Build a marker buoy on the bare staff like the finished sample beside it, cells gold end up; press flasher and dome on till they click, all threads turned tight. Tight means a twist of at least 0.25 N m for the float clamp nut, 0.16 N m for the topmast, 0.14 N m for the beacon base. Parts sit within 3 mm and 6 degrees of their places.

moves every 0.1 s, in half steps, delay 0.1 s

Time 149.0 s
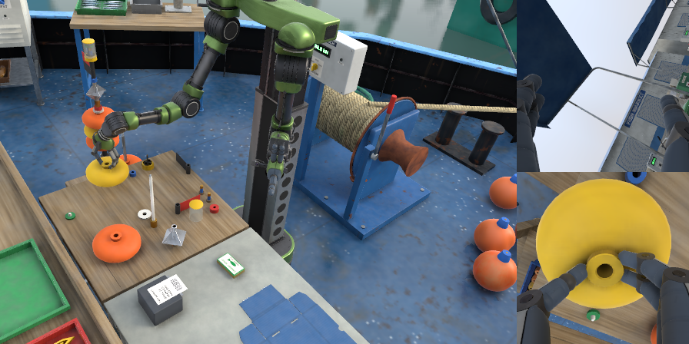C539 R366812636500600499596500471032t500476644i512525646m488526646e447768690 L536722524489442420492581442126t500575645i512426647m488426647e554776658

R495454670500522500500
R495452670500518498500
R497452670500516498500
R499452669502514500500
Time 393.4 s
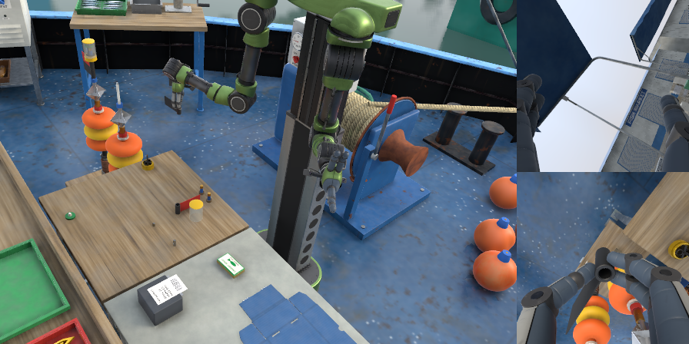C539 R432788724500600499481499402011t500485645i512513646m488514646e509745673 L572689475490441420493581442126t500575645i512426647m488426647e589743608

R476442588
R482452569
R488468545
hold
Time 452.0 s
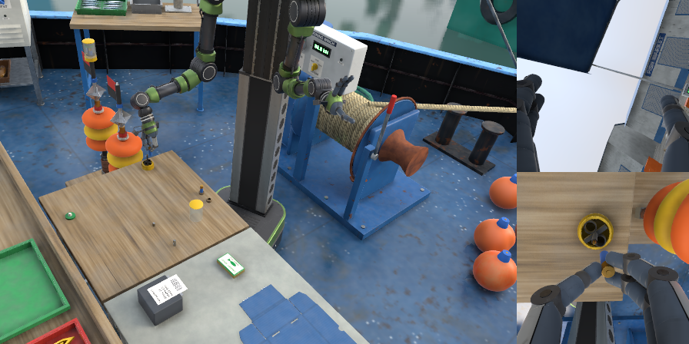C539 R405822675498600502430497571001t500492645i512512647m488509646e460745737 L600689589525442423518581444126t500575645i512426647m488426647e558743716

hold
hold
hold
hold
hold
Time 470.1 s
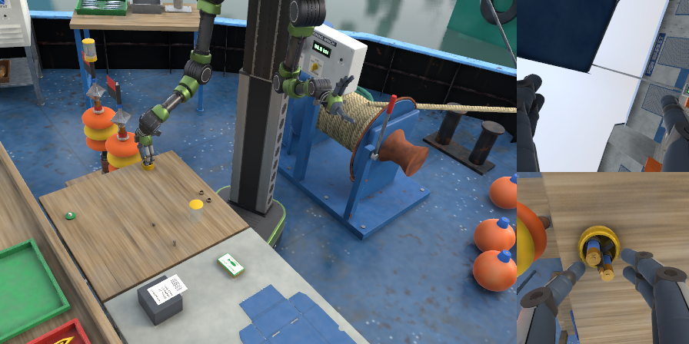C539 R401831667502600493567494426061t500461652i512539653m488540653e455744725 L600689589525442423518581444126t500575645i512426647m488426647e558743716

Rt500482494i500516495m500519494
Rt500491497m500508497
hold
hold
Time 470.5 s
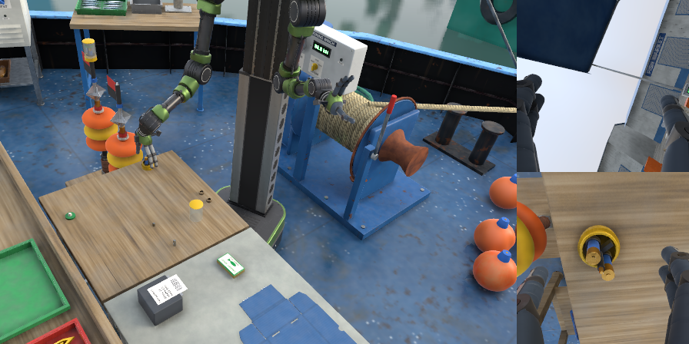C539 R401831667502600493567494426126t500426646i512573647m488573647e455744725 L600689589525442423518581444126t500575645i512426647m488426647e558743717

hold
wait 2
R500488502
R502476502
R502464502
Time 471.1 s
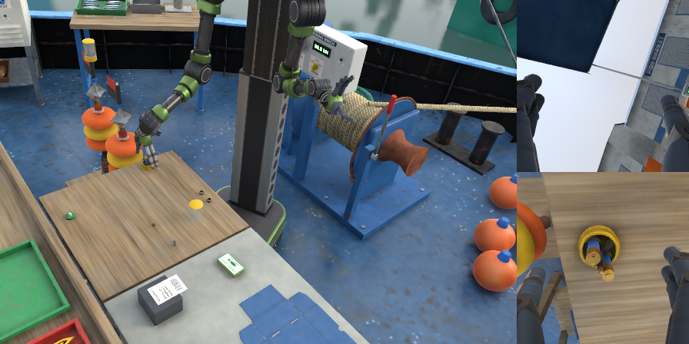C539 R401831667502600493567494426126t500425646i512574646m488574647e455744725 L600689589525442423518581444126t500575645i512426647m488426647e558743717

R502460502t500504500i500495500m500496500
R502458502t500512500i500488500m500488500
R500458502i500488500
R496448502500498500500t500511500i500489500m500489500
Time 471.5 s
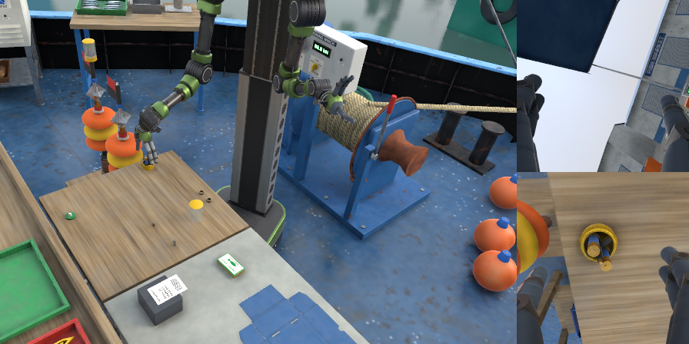C539 R401826667502600493567494426121t500430646i512568647m488569647e457744727 L600689589525442423518581444126t500575645i512426647m488426647e558743717

R492438505500496500500t500511500i500489500m500489500
R477420516500492500500t500511500i500488500m500489500
R462404527500490500500t500510500i500489500m500489500
R449390538500488500500t500510499i500489497m500489499
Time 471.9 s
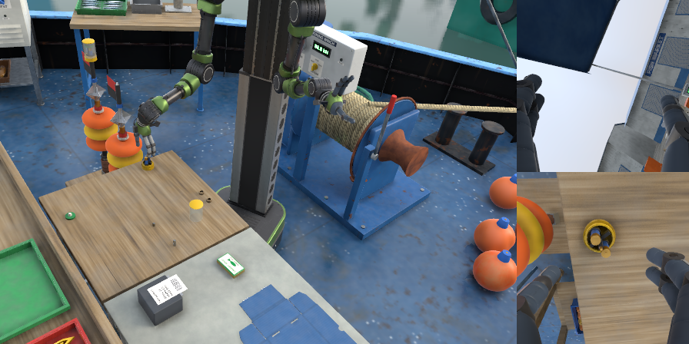C539 R399815668502600493569494428089t500446646i512552647m488553647e458745729 L600689589525442423518581444126t500575645i512426647m488426647e558743716

R442384543500488502500t500511495i500488492m500489495
R444390543502488502500t500511491i500487487m500488490
R450400542502488502500t500514485i500489487m500487485
R459416535502490500500t500504499i500500501m500499500
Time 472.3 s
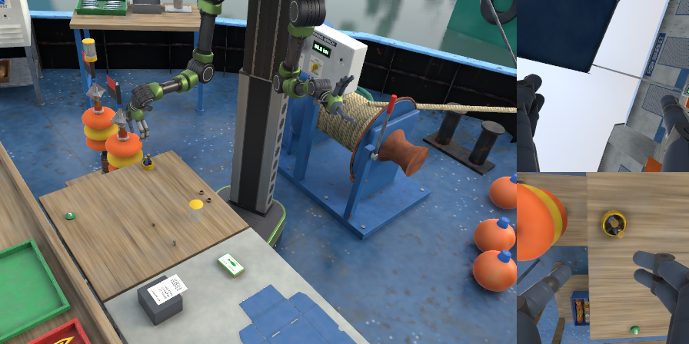C539 R391800673502600493573494432064t500458642i512538639m488540642e458745731 L600689589525441423518581444126t500575645i512426647m488426647e558743717

R467432527502492500500t500501497i500499497m500500497
R480454516t500500499i500500499m500500499
Rt500505496i500496496m500495496
Rt500504494i500498497m500496495
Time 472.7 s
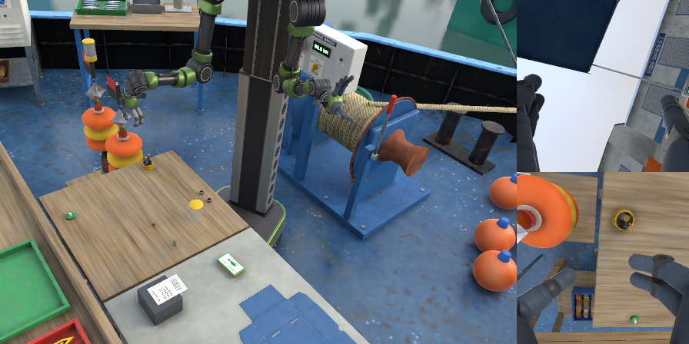C539 R385789677503600494576494435053t500463635i512533634m488535636e456745731 L600689589525442423518581444126t500575645i512426647m488426647e558743716

Rt500501499i500499499m500499499
R500498502t500500497i500500498m500499497
Rt500501499i500499499m500500499
Rt500500499i500501500m500502500
Rt500502499i500498499m500499499 B506501506
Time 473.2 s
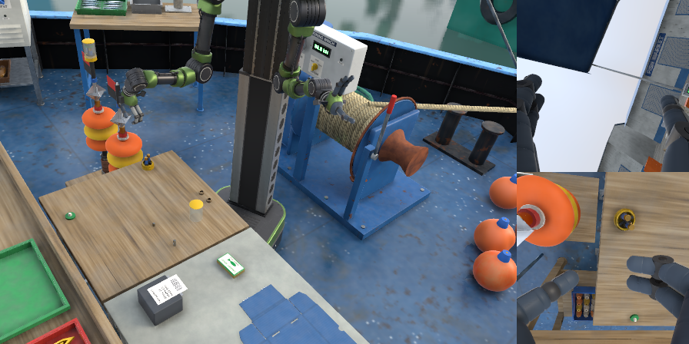C539 R385788677503600494576494435047t500467631i512531631m488531632e456745731 L600689589525442423518581444126t500575645i512426647m488426647e558743716

Rt500500499i500500499m500500499 B515502516
B527503529
Ri500501500 B537504539
B546505548
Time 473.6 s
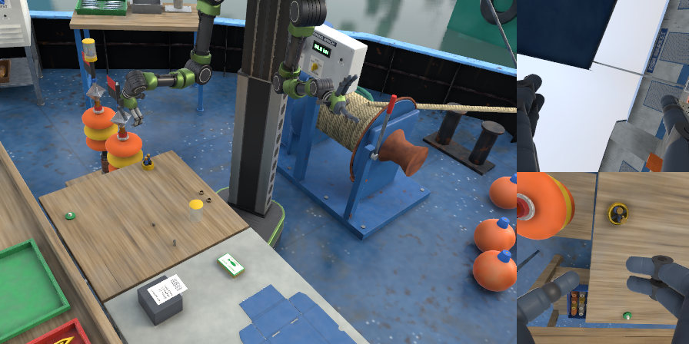C539 R386787668503600494579494439046t500468630i512531630m488531631e454745722 L605688589528441424520581445126t500575645i512426647m488426647e557743713

B552507554
B556508559
B558508561
B557508560
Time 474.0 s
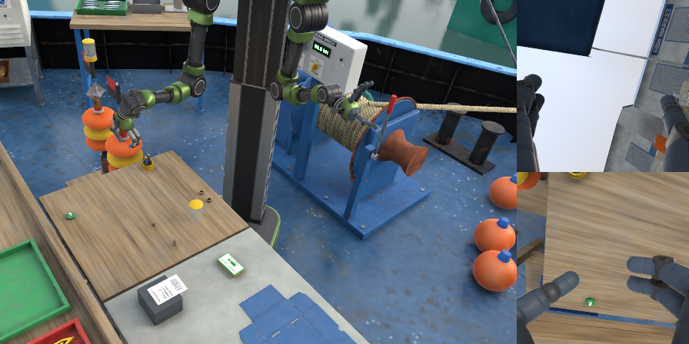C539 R393788620504600495588494453047t500467630i512531630m488532631e451745682 L622689579541442430530581450126t500575645i512426647m488426647e554743693

B553507557
B548507552
B541505544
B532504534
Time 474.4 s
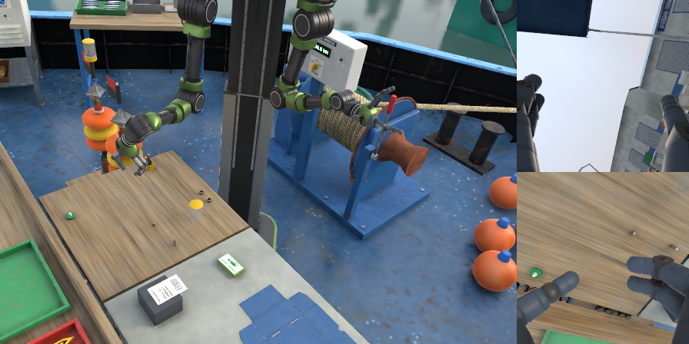C539 R408788579504600496595495468047t500467630i512531630m488532631e455745652 L640689576552442437537581455126t500575645i512426647m488426647e554743678

B521502523
B510501511
hold
hold
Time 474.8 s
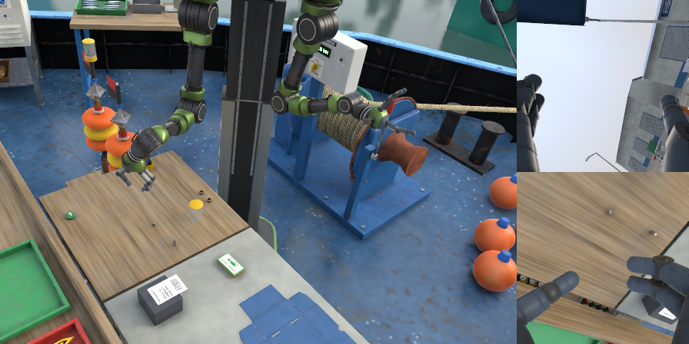C539 R415788565504600496596495474047t500467630i512531630m488532631e456745644 L647689575555442440540581457126t500575645i512426647m488426647e554742674

hold
hold
hold
hold
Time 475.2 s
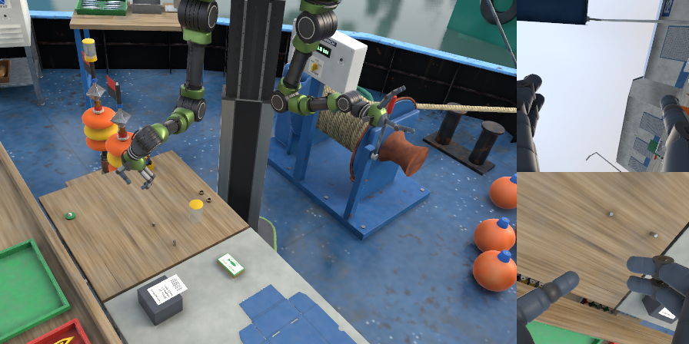C539 R414787567505600496596494473047t500467630i512531630m488532631e456745644 L646689577555441441540581457126t500575645i512426647m488426647e555743674

hold
hold
hold
hold
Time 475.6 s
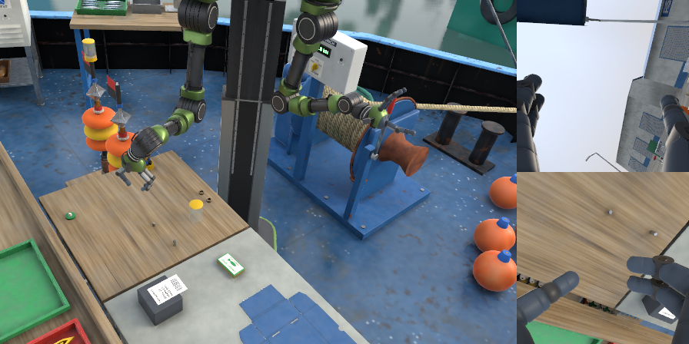C539 R414788566505600496596495473047t500467630i512531630m488532631e456745644 L647689576555442440540581457126t500575645i512426647m488426647e555743674

hold
hold
hold
R500504502 L502504502
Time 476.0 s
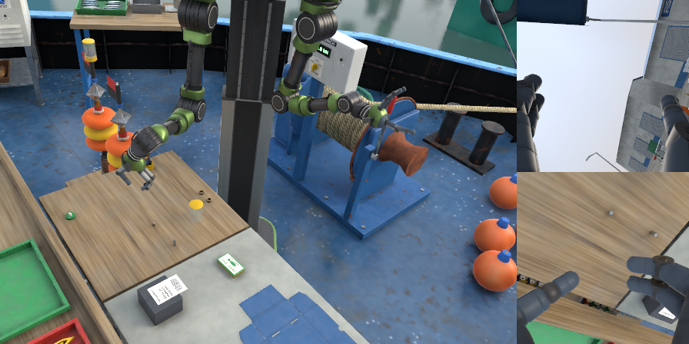C539 R414788566505600496596494473047t500467630i512531630m488532631e456745644 L647689576555442440540581457126t500575645i512426647m488426647e555743674

R500516504e500518500 L500516504e500518500
R500532504e500534500 L499532506e500534500
R502550504e500550500 L500550504e500550500
R502564502e500556500 L500564502e498556504
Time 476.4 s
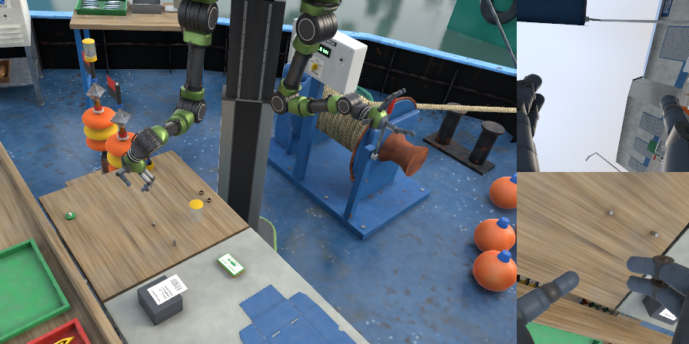C539 R414791566505600496596494473047t500467630i512531630m488532631e456748644 L647692576555442440540581457126t500575645i512426647m488426647e555746674

R502568500e500558500 L502570502e498558504
R500566502e500560500 L502566502e498558502
R500560502e500560500 L502562504e498558500
R500558504e500560500 L500558504e500560500
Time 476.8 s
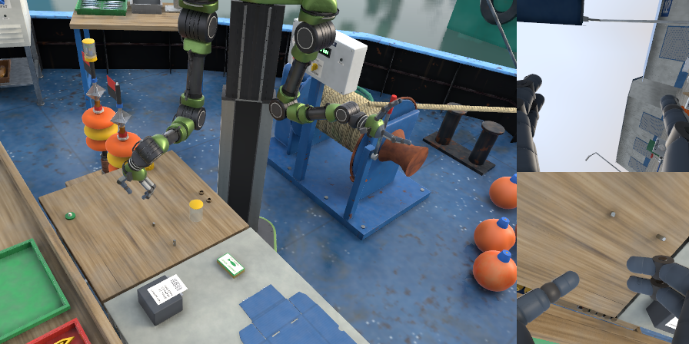C539 R414800566505600496596495473047t500467630i512531630m488532631e456755644 L647701576555441440540581457126t500575645i512426647m488426647e554753675

R500558502e500560500 L500560504e500560500
R500558502e500560500 L500558502e502560500
R500556502e500560500 L502558502e502560498
R500558502e500560500 L502558502e502560498
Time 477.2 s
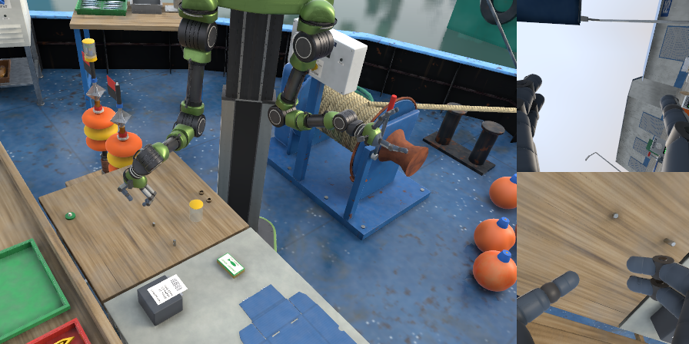C539 R414810566505600496596494473047t500467630i512531630m488532631e456766644 L646711576555441441540581457126t500575645i512426647m488426647e554764675

R502558502e500560500 L502558502e500560498
R502552502e500560498 L500552502e502560498
R502538502e498552498 L500538504e505554494
hold
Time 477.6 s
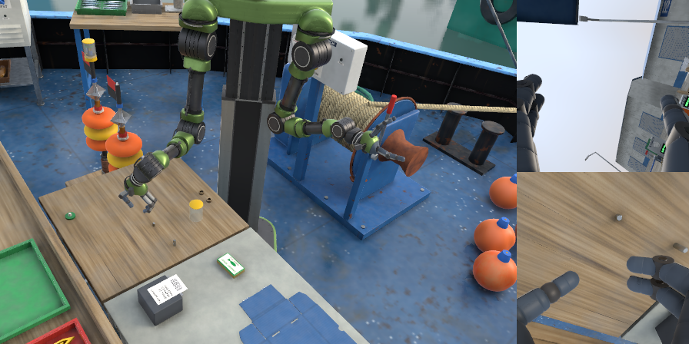C539 R414819566505600496596495473047t500467630i512531630m488532631e456775644 L647720576555442440540581457126t500575645i512426647m488426647e555773675

hold
hold
hold
R469504507
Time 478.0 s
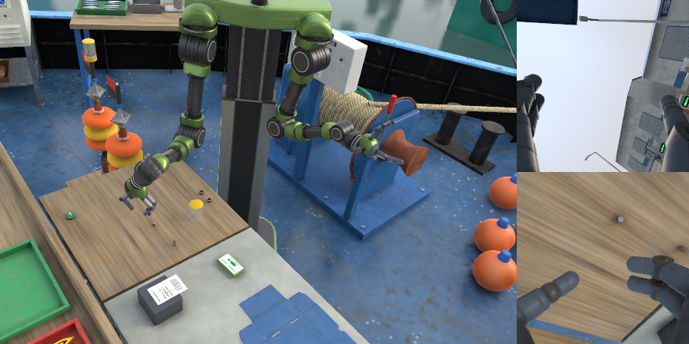C539 R414821566505600496596495473047t500467630i512531630m488532631e456778644 L647722576555441440540581457126t500575645i512426647m488426647e555776674

R437508511
R398514515500502502500
R374516519 L500500502
R356518521
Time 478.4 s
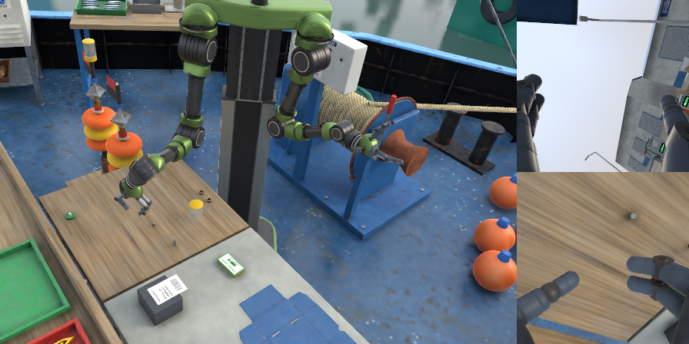C539 R407822567505600496596494473047t500467630i512531630m488532631e455777643 L647722576555442440540581457126t500575645i512426647m488426647e555776674

R347516525502500504500
R343514528
R343512532
R342512534500502504500
